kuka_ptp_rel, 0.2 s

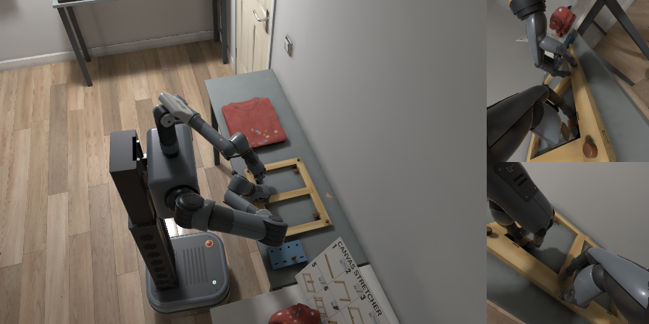R joints 78 40 -113 129 20 -78 123, 400 17 35, 0 0 -100, 100 9 1, 4, tips 17 32 124, 25 61 125, 6 44 75, -13 40 67. L joints -4 62 -38 133 32 -38 -16, 429 151 19, 35 5 -93, -36 93 -8, 5, tips 17 -32 124, 25 -61 125, 6 -45 64, -14 -43 57. Torso joints 663. Base. Camera 133 -909 1575, 12 60 -79, 98 -18 2

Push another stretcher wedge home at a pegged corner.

R: PTP_REL {A1 0.02, A2 -0.01, A3 0.05, A4 -0.04, A5 0.07, A6 0.02, A7 -0.04}
R: GRIP(4.8)
L: GRIP(0.0)
